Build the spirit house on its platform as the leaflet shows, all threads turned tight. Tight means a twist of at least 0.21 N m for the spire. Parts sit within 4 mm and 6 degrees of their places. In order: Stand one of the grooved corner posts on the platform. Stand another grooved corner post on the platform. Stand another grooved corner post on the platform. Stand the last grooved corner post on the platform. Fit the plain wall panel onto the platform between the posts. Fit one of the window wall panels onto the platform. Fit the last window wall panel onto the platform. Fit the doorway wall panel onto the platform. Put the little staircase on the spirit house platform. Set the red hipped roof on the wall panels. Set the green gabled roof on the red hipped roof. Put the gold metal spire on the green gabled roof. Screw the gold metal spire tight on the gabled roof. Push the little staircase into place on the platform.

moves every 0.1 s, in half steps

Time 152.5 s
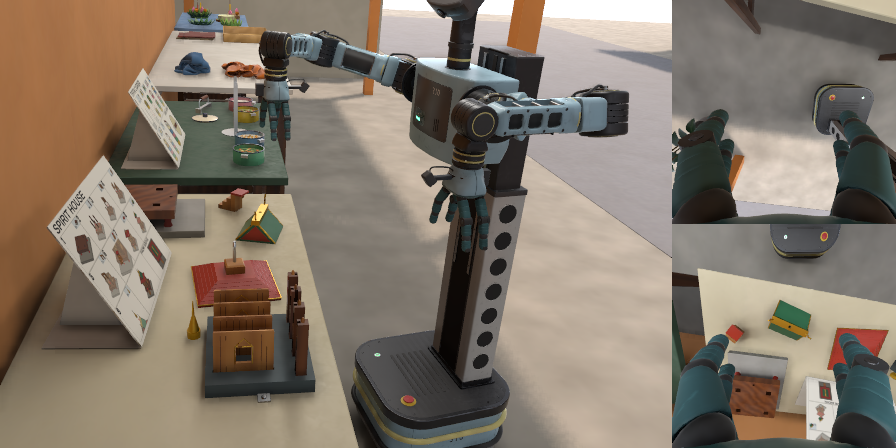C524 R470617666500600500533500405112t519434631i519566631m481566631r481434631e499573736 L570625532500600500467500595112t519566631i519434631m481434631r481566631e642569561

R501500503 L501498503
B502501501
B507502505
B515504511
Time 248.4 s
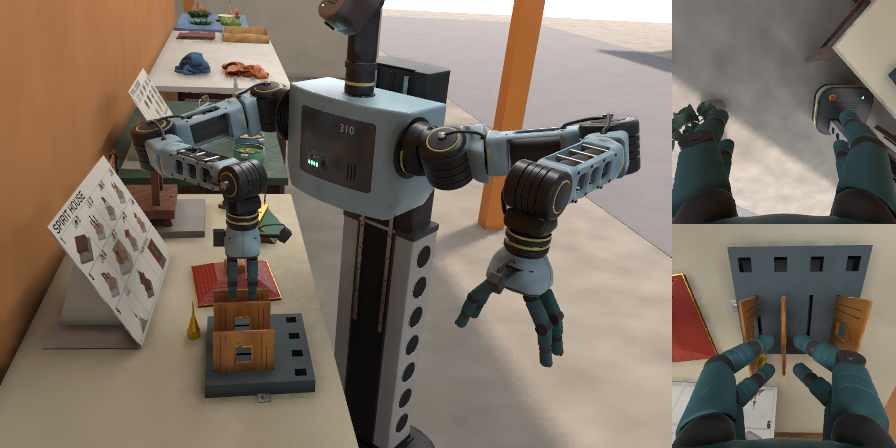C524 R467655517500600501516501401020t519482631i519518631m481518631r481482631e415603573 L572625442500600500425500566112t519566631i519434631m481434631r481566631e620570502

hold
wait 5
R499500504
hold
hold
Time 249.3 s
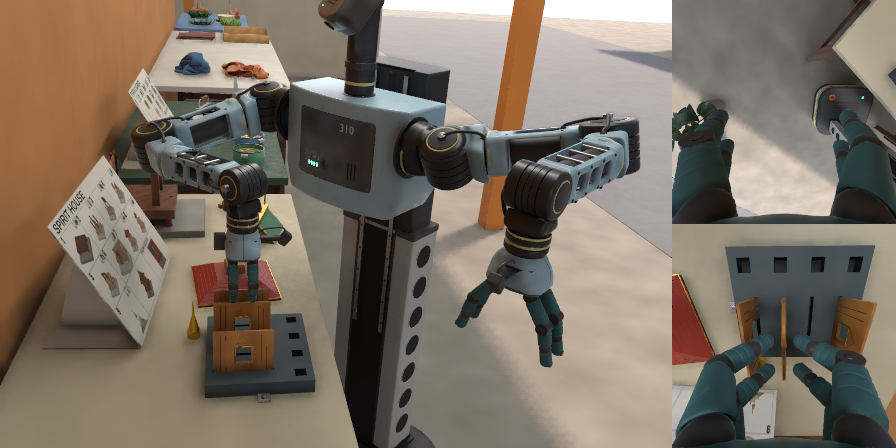C524 R467656517500600500516500401020t519482631i519518631m481518631r481482631e415603573 L572625442500600500425500566112t519566631i519434631m481434631r481566631e620570502

R499516504
R499534504
R497548503
R497548503t500505500i500496500m500495500r500504500
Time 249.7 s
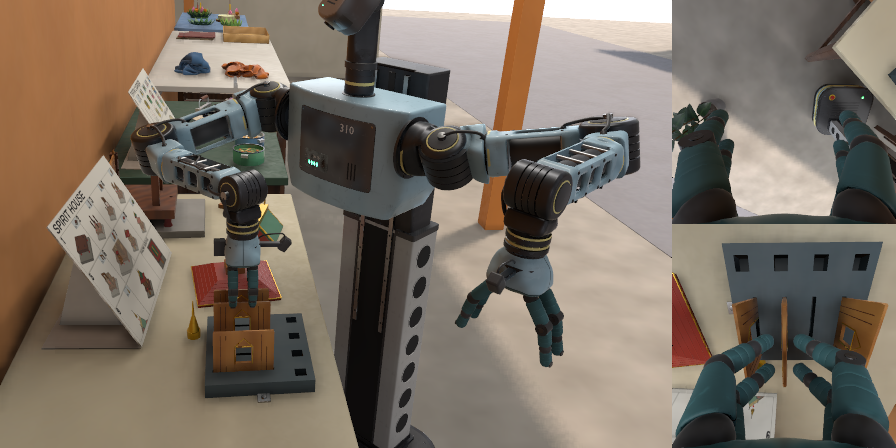C524 R467660517500600501516501401020t519482631i519518631m481518631r481482631e415605573 L572625442500600500425500566112t519566631i519434631m481434631r481566631e620570502

R499534504
Rt500505500i500496500
Rt500505500i500496500m500495500r500504500
R500502502t500505500i500496500m500495500
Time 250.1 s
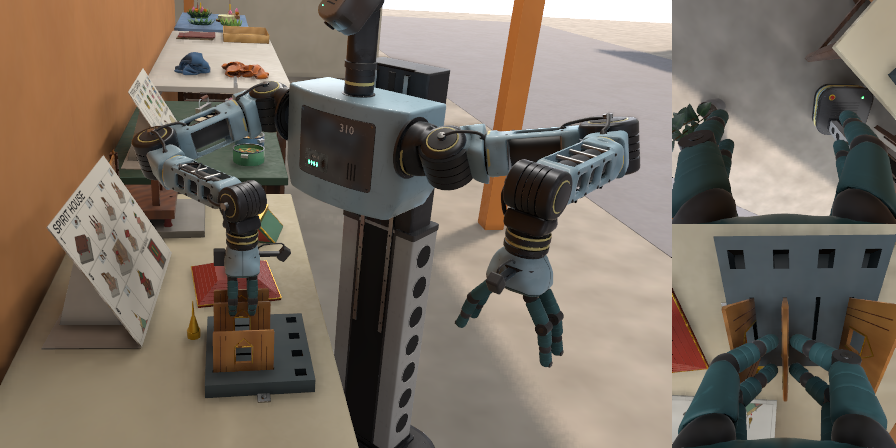C524 R467665517500600500516500401010t519488631i519514631m481513631r481486630e416607574 L572625442500600500425500566112t519566631i519434631m481434631r481566631e620570502

Rt500505500i500496500r500504500
Rt500505500i500496500m500495500r500504500
Rt500500499i500496500m500501500
Rt500499500i500501500r500504501
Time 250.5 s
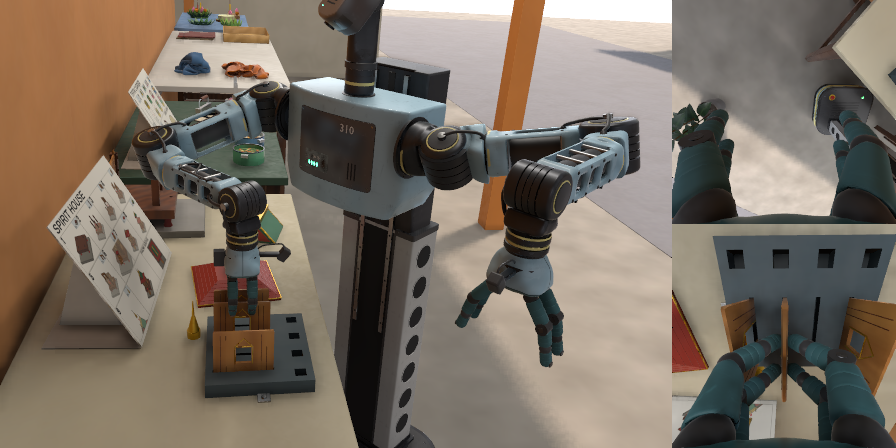C524 R467665517500600500516500401003t519491632i519511631m481510632r481490631e416607574 L572625442500600500425500566112t519566631i519434631m481434631r481566631e620570502

Ri500501500m500501500
Rt500507498i500490496m500489496r500508497
Rt500520490i500471484m500471484r500525484
R500496502t500529481i500459468m500458468r500538468
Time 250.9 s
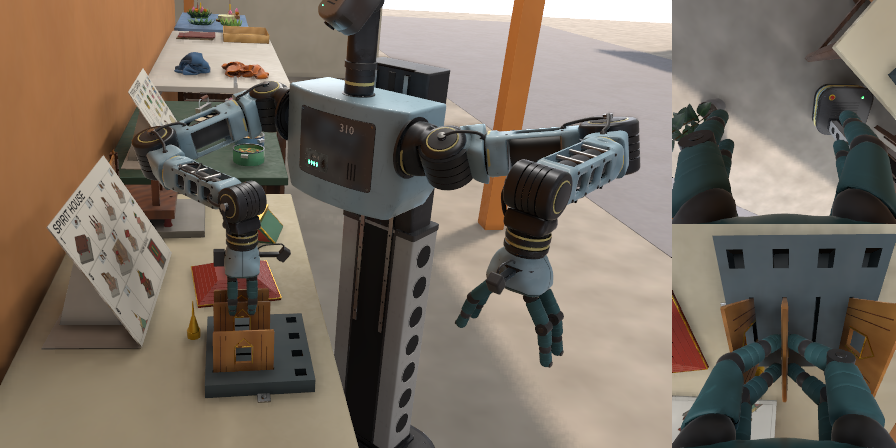C524 R467665517500600500516500401001t519492631i519509631m481509631r481492631e416607574 L572625442500600500425500566112t519566631i519434631m481434631r481566631e620570502

R501480502t500530478i500458463m500457463r500541463e497484497
R500460502m500458463r500540464
R500436502t500529479
R494418499
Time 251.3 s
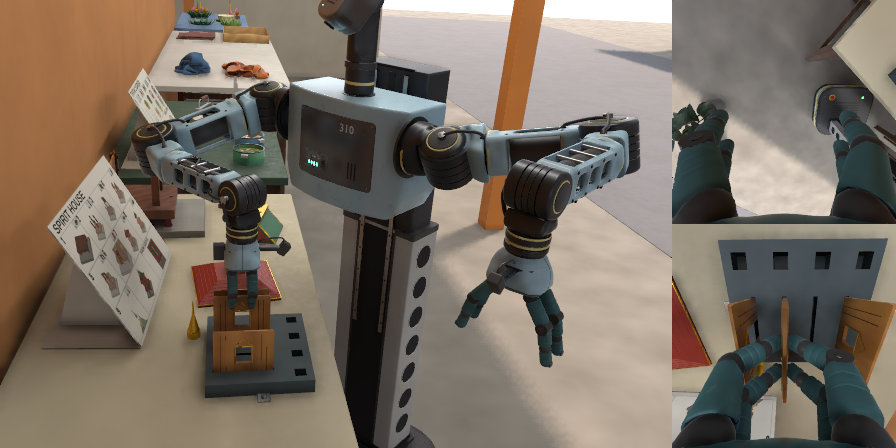C524 R467660517500600500516500401000t519494630i519508630m481508631r481493630e415604574 L572625442500600500425500566112t519566631i519434631m481434631r481566631e620570502

R477402486
R456394479
R431390489
R414392514
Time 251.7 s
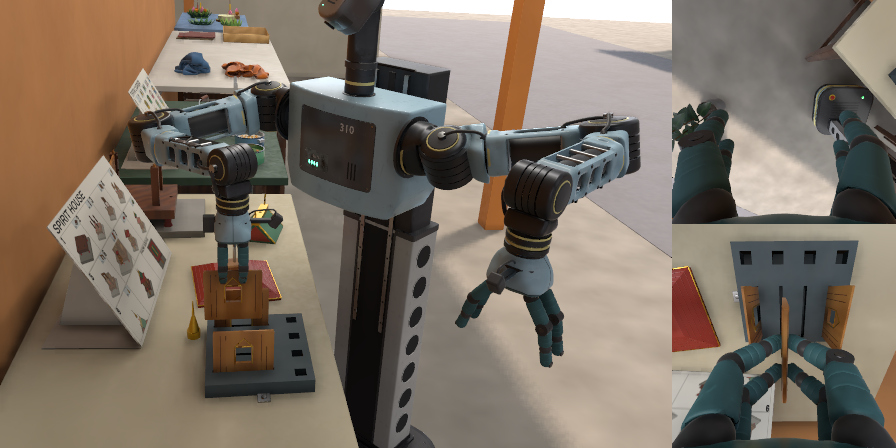C524 R462644515500600500516500401000t519494630i519508630m481508631r481493630e413598574 L572625442500600500425500566112t519566631i519434631m481434631r481566631e620570502

R404398555
R404408592e452446606
R407418622e451442634
R415426638e463448652
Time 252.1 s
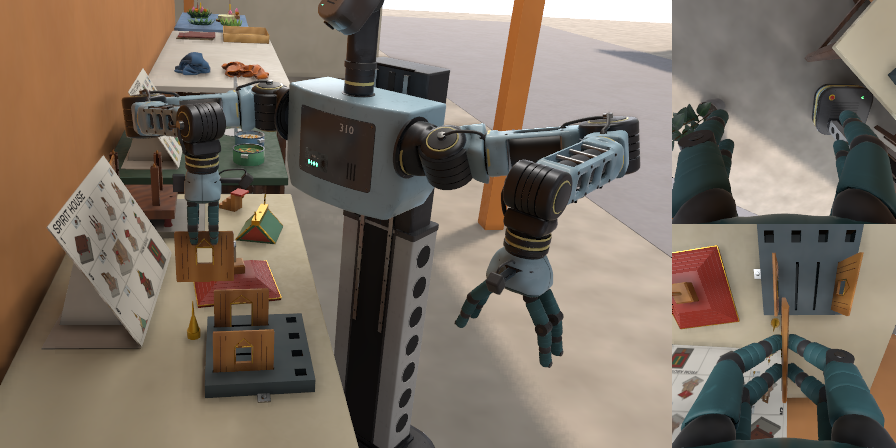C524 R447629525500600499516499401000t519494630i519508630m481508631r481493630e406590589 L572625442500600500425500566112t519566631i519434631m481434631r481566631e620570502

R421436648e477462663
R426442653
R429448658
R430452660
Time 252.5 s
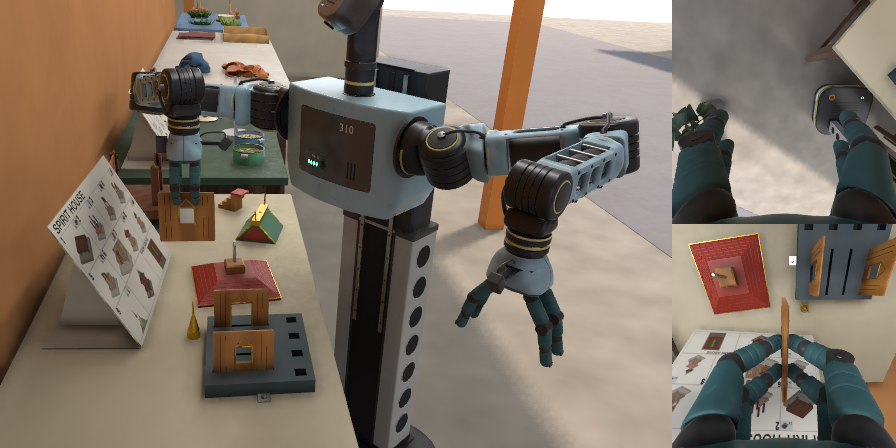C524 R434619548500600498516498401000t519494630i519508630m481508631r481493630e403585616 L572625442500600500425500566112t519566631i519434631m481434631r481566631e620570502

R432456663
R432458663
R432462663504498501500
R432464663
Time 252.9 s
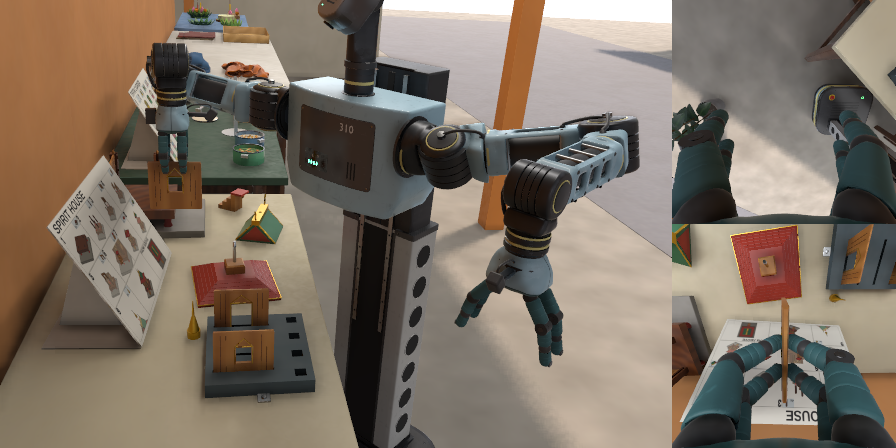C524 R423612573500600498516498401000t519494630i519508630m481508631r481493630e413584645 L572625443500600500425500566112t519566631i519434631m481434631r481566631e620570502

R432466663t500528480r500539465
R430470662e626498617
R430472664e633480598
R426476663504500499500e633458579
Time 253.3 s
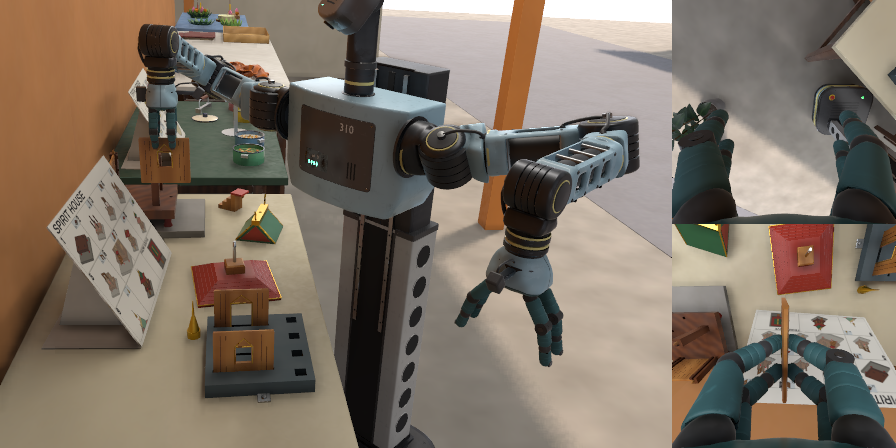C524 R412607598500600498517498401000t519494630i519508630m481508631r481493630e433584665 L572625443500600500425500566112t519566631i519434631m481434631r481566631e620570502

R422478662e628434558
R418482659e617418536
R414484658e588426517
R409490655e552452506
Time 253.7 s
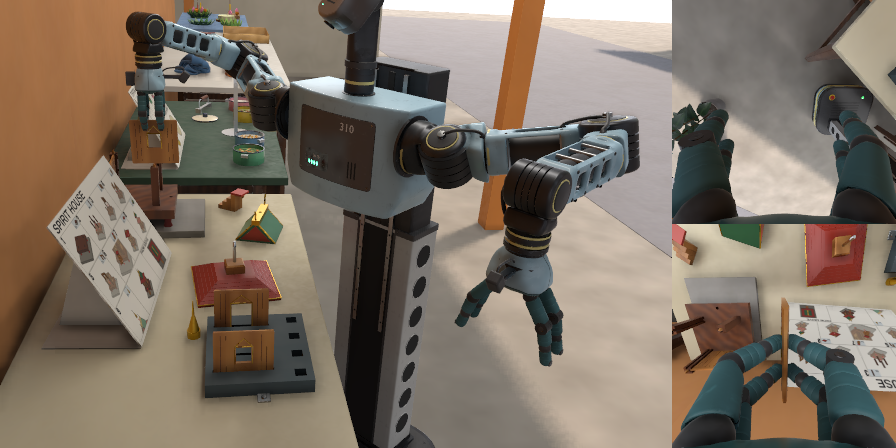C524 R399604623502600499517498401000t519494630i519508630m481508631r481493630e451573673 L572624443500600500425500566112t519566631i519434631m481434631r481566631e620570502

R402500651e520458495
R397514644503500503500e496470491
R402532624e480482489
R416546601e469500491
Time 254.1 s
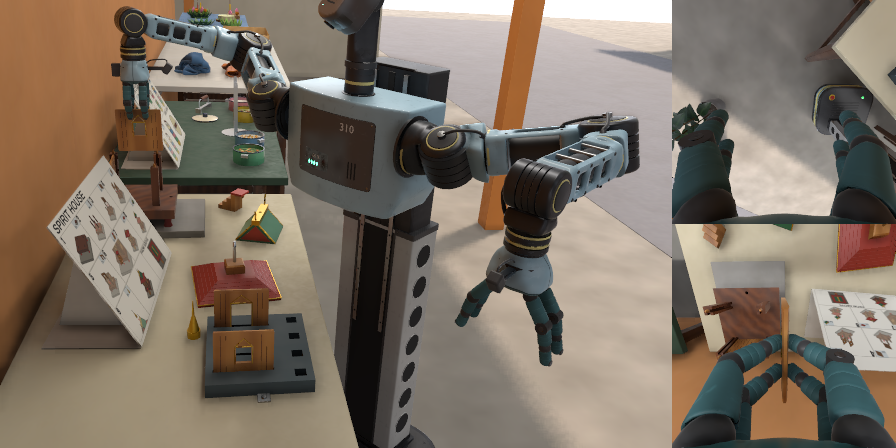C524 R383605645501600498517498402000t519494630i519508630m481508631r481493630e452568672 L572624443500600500425500566112t519566631i519434631m481434631r481566631e620570502

R438554567e475508494
R462552540e484508496
R481538518
hold
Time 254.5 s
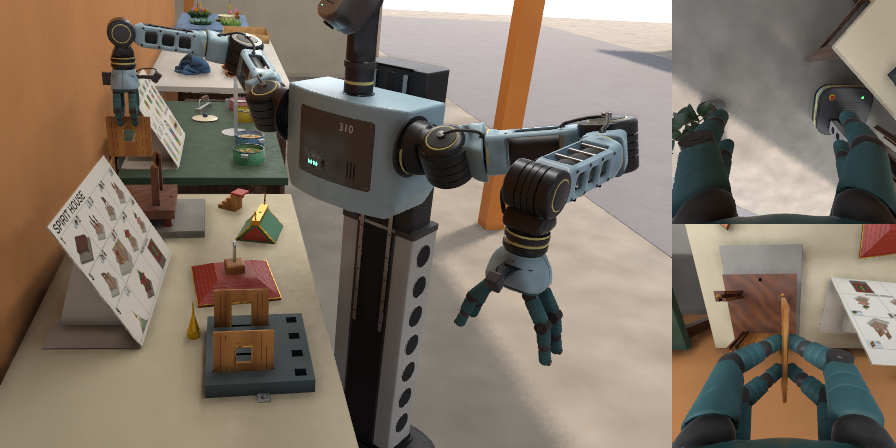C524 R375613654501600499517499401000t519494630i519508630m481508631r481493630e449569671 L572624443500600500425500566112t519566631i519434631m481434631r481566631e620570502

R499508504
hold
Ri500458463m500458462r500539467
hold
hold
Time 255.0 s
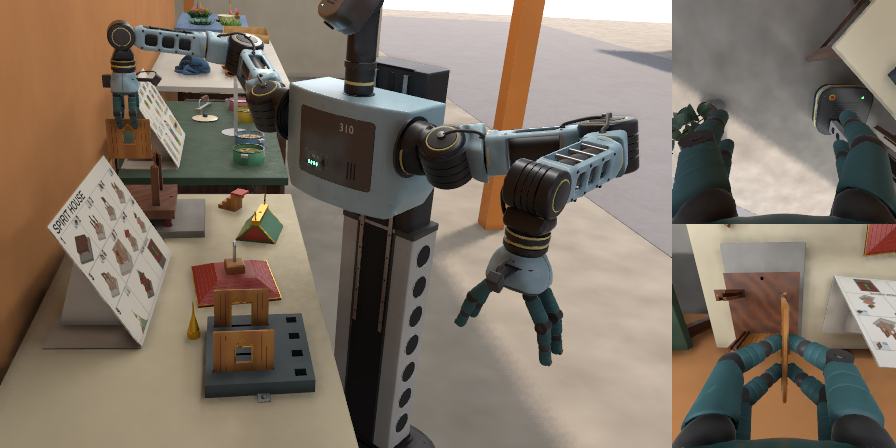C524 R375614654500600500517500401000t519494630i519508630m481508631r481493630e449570671 L572624443500600500425500566112t519566631i519434631m481434631r481566631e620570502

hold
R502500499
R503500497
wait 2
R500498500
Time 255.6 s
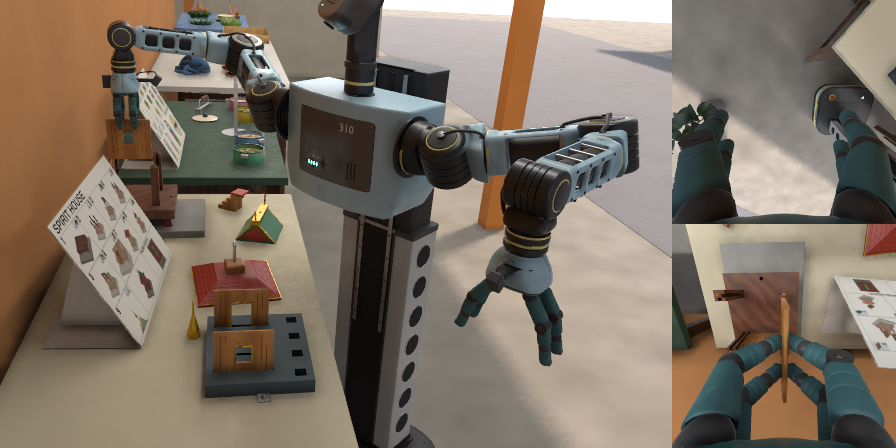C524 R375615654500600500517500401000t519494630i519508630m481508631r481493630e449569671 L572624443500600500425500566112t519566631i519434631m481434631r481566631e620570502

hold
hold
R500510498500496500500
R499520494500494500500
R499526494500494500500
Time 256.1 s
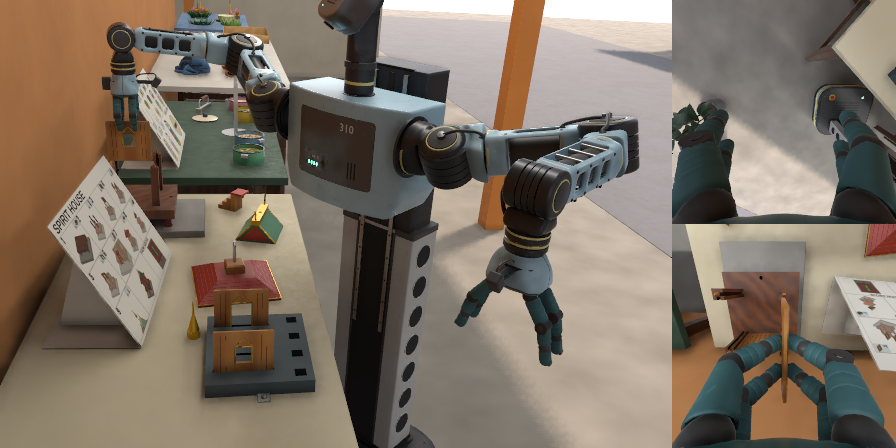C524 R375616653500600500519500402000t519494630i519508630m481508631r481493630e449570671 L572624443500600500425500566112t519566631i519434631m481434631r481566631e620570502

R499524496
R500518498
R502514500
R502512500
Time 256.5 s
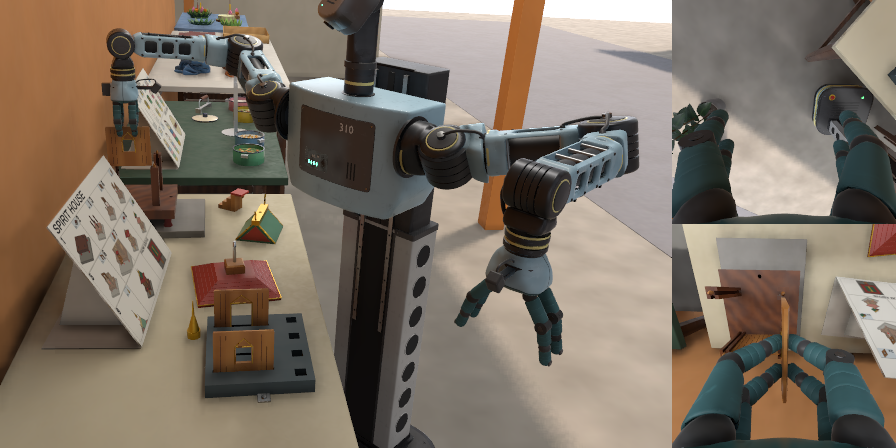C524 R375620653500600500520500402000t519494630i519508630m481508631r481493630e449570671 L572624443500600500425500566112t519566631i519434631m481434631r481566631e620570502

R502512500
R500512502498500500500
R500512502
R499510504496500499500
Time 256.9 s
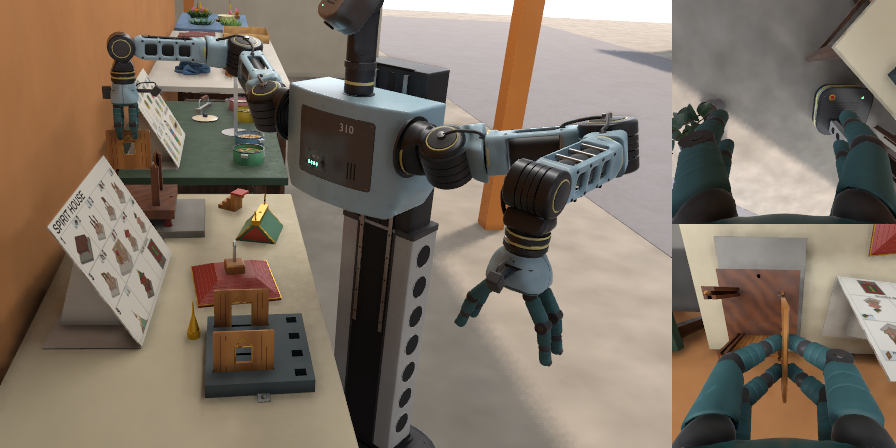C524 R375622653500600500520500402000t519494630i519508630m481508631r481493630e449571671 L572624443500600500425500566112t519566631i519434631m481434631r481566631e620570502

R501508502
hold
hold
hold
R500512502498500500500
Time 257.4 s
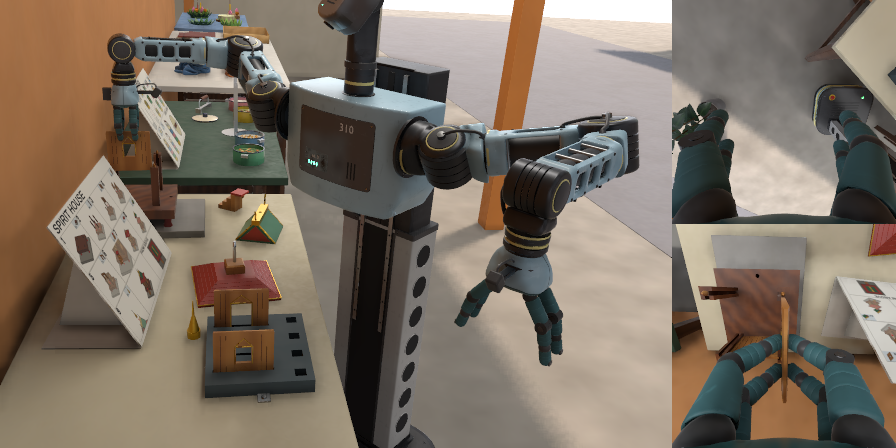C524 R375622653501600498520498402000t519494630i519508630m481508631r481493630e449571671 L572624443500600500425500566112t519566631i519434631m481434631r481566631e620570502

R499526504496500499500
R499546504
R501558502
R502568500
